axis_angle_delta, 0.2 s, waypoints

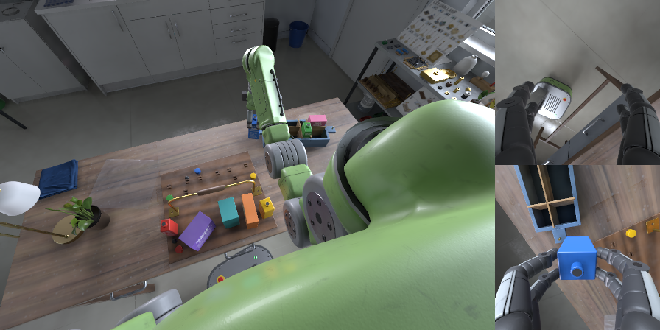R 555 -338 184, 1 0 -100, -81 59 -1, 52, tips 18 -34 146, 18 34 146, -18 33 146, -18 -34 146. L 63 597 124, 0 0 -100, 89 45 0, 126, tips 18 74 147, 18 -74 147, -18 -74 147, -18 74 147. Base. Head -30 60. Camera 89 -32 772, 43 -25 -87, -50 -87 0

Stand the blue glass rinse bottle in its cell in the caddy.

right position: -1.6 -4.8 1.0; rotation: -0.21 0.53 0.82 1.0; gripper: 3.7; thumb: 0.0 1.3 -0.3; index: 0.0 -1.8 -0.4; middle: 0.0 -1.9 -0.4; ring: 0.0 1.9 -0.5
left position: 0.1 0.0 0.0
base: 0.1 0.0 0.0
